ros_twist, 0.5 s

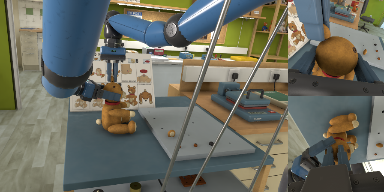R 646 -47 200, -17 6 -98, -28 -96 -1, 13. L 606 -33 151, -2 -95 -30, -100 2 1, 81. Base. Camera -154 304 417, 80 -51 -31, -51 -85 8

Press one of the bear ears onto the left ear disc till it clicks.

right_twist: {linear: {x: -0.012, y: 0.004, z: -0.018}, angular: {x: 0.00, y: 0.00, z: 0.00}}
right_gripper: {position: 0.000}
left_twist: {linear: {x: 0.002, y: -0.001, z: 0.000}, angular: {x: 0.00, y: -0.01, z: 0.01}}
left_gripper: {position: 0.071}
cmd_vel: {linear: {x: 0.000, y: 0.000}, angular: {z: 0.000}}
